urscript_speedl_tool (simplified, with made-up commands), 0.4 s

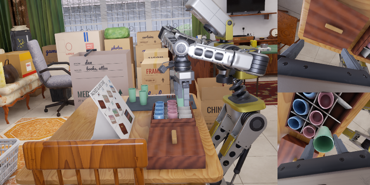R 195 403 1555, 1 100 1, 77 -1 64, 52. L 158 342 1193, 0 100 0, -6 0 100, 110. Base. Camera 1354, -2 25 97, 100 6 0

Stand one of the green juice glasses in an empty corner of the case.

right: speedl(in_tool([-0.107, -0.037, 0.024, 0.00, 0.00, 0.00]), a=5)
right: rq_move(153)
left: speedl(in_tool([0.000, 0.000, 0.000, 0.00, 0.00, 0.00]), a=5)
left: rq_move(0)
set_base([0.000, 0.000, 0.000])
